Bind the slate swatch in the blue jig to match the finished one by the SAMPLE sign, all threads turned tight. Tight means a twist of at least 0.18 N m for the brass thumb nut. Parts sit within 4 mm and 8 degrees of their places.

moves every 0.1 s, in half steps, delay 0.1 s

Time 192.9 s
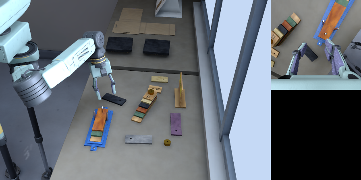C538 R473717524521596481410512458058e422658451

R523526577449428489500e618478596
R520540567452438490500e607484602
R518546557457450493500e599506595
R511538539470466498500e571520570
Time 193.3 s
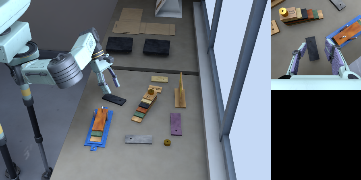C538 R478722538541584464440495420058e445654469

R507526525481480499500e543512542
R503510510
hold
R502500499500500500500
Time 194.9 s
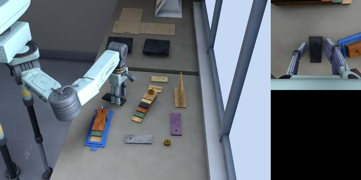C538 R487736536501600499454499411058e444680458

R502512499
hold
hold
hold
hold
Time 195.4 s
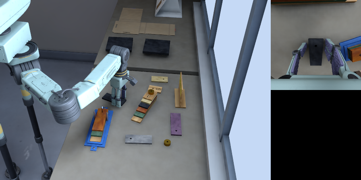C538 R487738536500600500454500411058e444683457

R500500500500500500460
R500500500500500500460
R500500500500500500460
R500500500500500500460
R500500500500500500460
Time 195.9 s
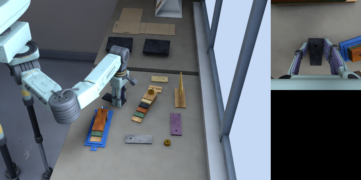C538 R487738536500600500454500411045e444682457

R500500500500500500490
R500498500500500500490
R498490501500498500490
R498478499500496500500
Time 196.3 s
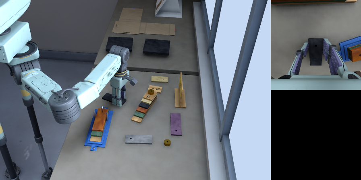C538 R487738536500600500454500411045e444682457

R496456493500486500500e496488499
R492436486500474500500e491486496
R485424477500452500500e478476487
R479426468500434500500e462454481
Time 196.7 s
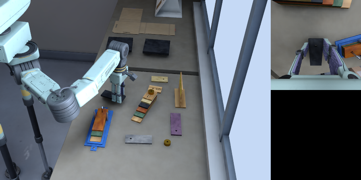C538 R487732535500600500460500408045e443680456

R475442461500420500500e453452480
R472462460499416502500e450462476
R472482460499412502500e451482474
R472494460501412502500e452490476
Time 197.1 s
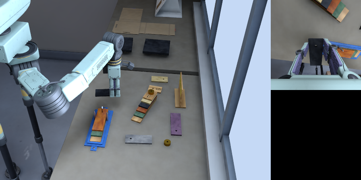C538 R481718528501600500515500401045e434672452

R472500460500410500500e449498472
R472500458500412500500e448498475
R472500460500414500500e451500480
R472500460499414502500e446496477
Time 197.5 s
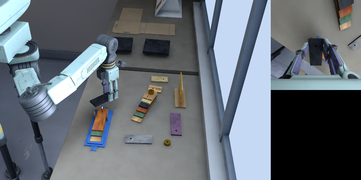C538 R476717519501600500569500428045e423671447

R473504464499420502500e455506481
R479508468498430501500e457494487
R485514477500450500500e466498491
R489514484500468500500
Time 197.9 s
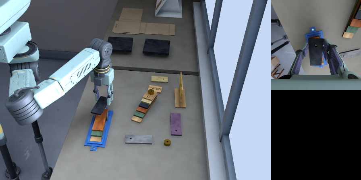C538 R471718512500600500597500476045e414671443

R496512493500486500500
R499508498
R500504500
hold
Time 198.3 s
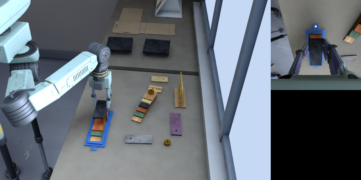C538 R469721510500600500600500490045e411672442

hold
hold
R500500500
R498504501
R498508501
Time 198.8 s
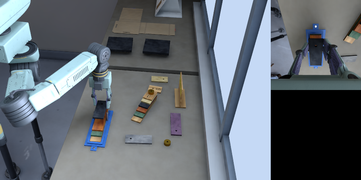C538 R469721510500600500600500490045e411673442

R500510500
R502510499
R500510500
R500512500
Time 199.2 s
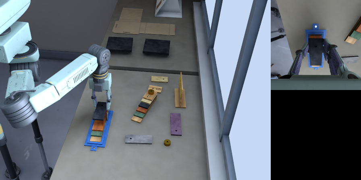C538 R469723510500600500600500490045e411674442

R500512500
R500512500
R500510500
R500510500
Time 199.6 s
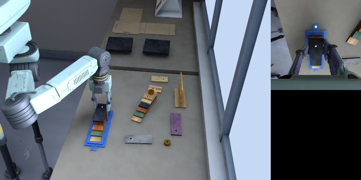C538 R469726510500600500600500490045e411675442

R500512500
R498512501
R498512501
R500510500
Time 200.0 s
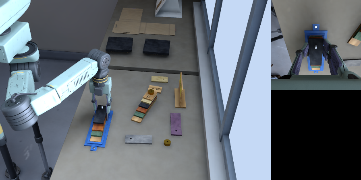C538 R469728510500600500600500490045e411676441

R502512499
R500512500
hold
R500502500
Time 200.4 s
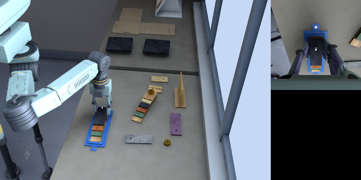C538 R469731510500600500600500490045e411677441

hold
hold
R500502500500500500513
hold
hold
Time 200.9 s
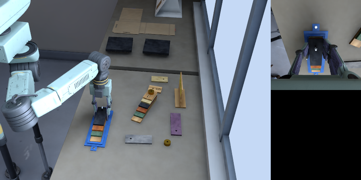C538 R469731510500600500600500490047e411677441

hold
hold
hold
R500496500
R500486500
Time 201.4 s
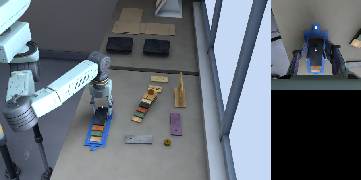C538 R469731510500600500600500490058e411677441

R505474505499504498500
R517464518503512495500
R533464537506522490500
R553476558508536485500
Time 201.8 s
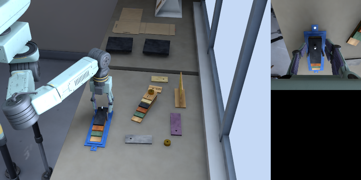C538 R470726511502600500599498487058e412675442

R568490575511548480500
R578498587515554477500
R581500592520558476500
R584502593523558477500
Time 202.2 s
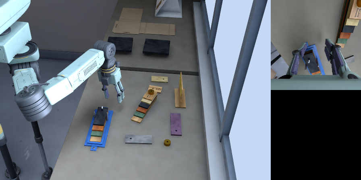C538 R483723525515599505590489457058e424669448

R583502591525556479500
R585502593529558478500
R583502591532556479500e569510548
R586502595533556478500
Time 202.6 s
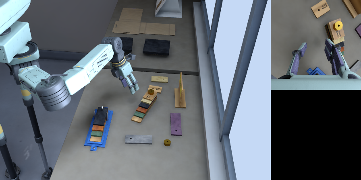C538 R500723544532594511563487424058e438667457

R586502595536554480500
R584502593538552481500
R581504592541550483500
R574510581539542485500
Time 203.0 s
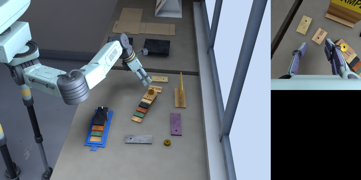C538 R518723563550585517529503404058e453670469

R560514567532534487500
R541516545523522492500
R524516527513514494500
R511510509507506496500
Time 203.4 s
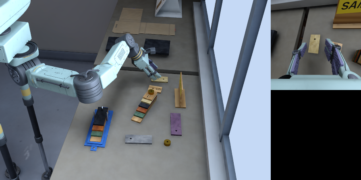C538 R529725576560577521507522403058e463677478

hold
hold
hold
R504500501496500509500
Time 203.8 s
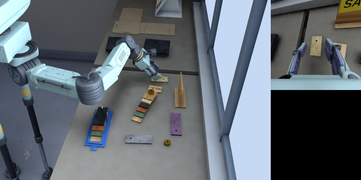C538 R531727578563575522503526404058e463679479

R511498501493500521500
R522498506485500537500
R527502509479500553500
R528510513478500562500
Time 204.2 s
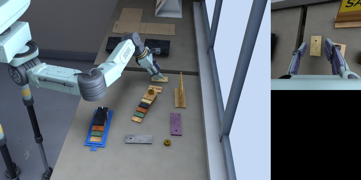C538 R534727578552584518500521402058e466677484

R528520513478500562500
R526534512481500553500
R521544509484500542500
R513544503490500525500
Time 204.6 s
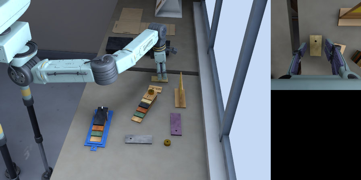C538 R539731581512599505495505400058e475677509

R506534500495500512500
R504518499
hold
R502500499499502498500
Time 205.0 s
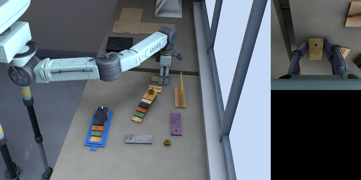C538 R541738582499600500495500400058e477681518

hold
R499500498500500500460
R500500500500500500460
R500500500500500500460
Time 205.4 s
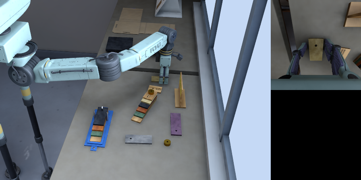C538 R541738582500600500494500400058e477681518

R500500500500500500460
R500500500500500500460
R500500500500500500490
R500500500500500500490
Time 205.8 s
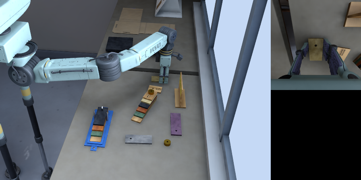C538 R541738582500600500494500400045e477681518

R500498500500500500490
R499492498
R491484490500494500500
R480474479500488500500
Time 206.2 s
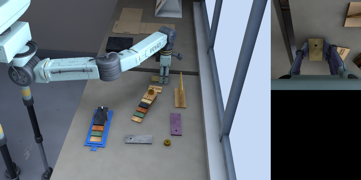C538 R541737582500600500495500400045e477681518

R462464461500476500500
R442456441500464500500
R428456426501456502500
R420454418501452502500
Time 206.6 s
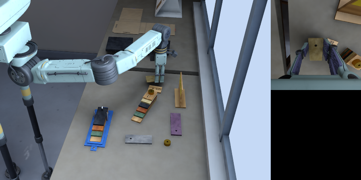C538 R534731574501600500510500401045e474677506

R414454412499448502500e454486392
R414456412499446502500
R414462414499446504500
R414470414499448504500
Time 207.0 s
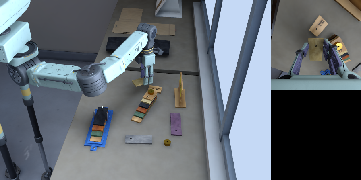C538 R515721555501600500548499413045e465673484

R414480414499448502500e426484410
R414490414499446502500e416480413
R412494412499446502500
R414498414501448502500e410508421
